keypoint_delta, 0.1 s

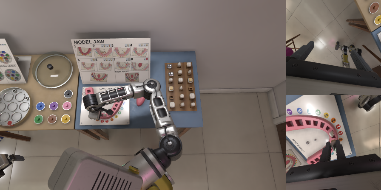R -247 1109 272, 0 100 0, -14 0 -99, 15. L -591 948 -10, 0 100 0, 79 0 61, 110. Base. Camera 1207, -1 95 32, 100 1 0

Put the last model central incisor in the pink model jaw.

R500503500498500485502500515 B500500500
